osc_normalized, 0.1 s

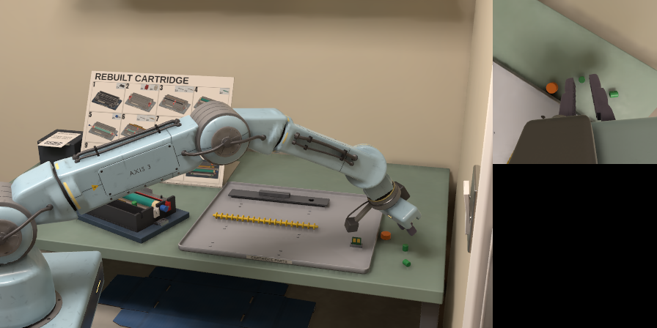R 827 255 840, 52 23 -82, 39 -92 0, 20. Base. Camera 447 -1078 1529, 3 93 -37, 100 -4 -2

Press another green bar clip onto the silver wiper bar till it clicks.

[0.002, 0.000, -0.004, -0.002, -0.009, 0.000, 0.44, 0.000, 0.000, 0.000]
